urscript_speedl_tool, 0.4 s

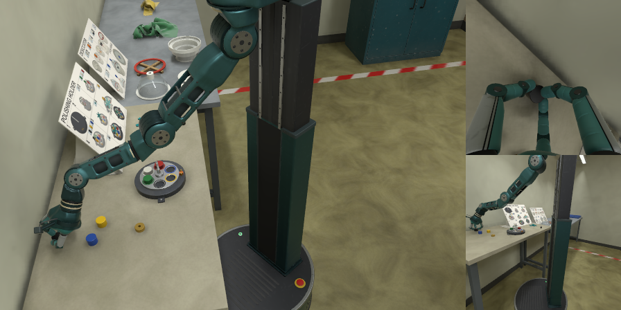R -601 983 789, -61 79 9, -26 -31 92, 19, tips 0 -24 151, 4 2 143, -21 12 151. Base. Camera 1018, -3 65 76, 100 4 0

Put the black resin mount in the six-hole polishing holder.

speedl(in_tool([-0.078, 0.071, -0.110, 0.30, -0.11, 0.12]), a=5)
rq_move(247)
set_thumb([0.000, -0.013, 0.009])
set_index([0.019, 0.011, 0.015])
set_middle([-0.017, 0.010, 0.012])
set_base([0.000, 0.000, 0.000])
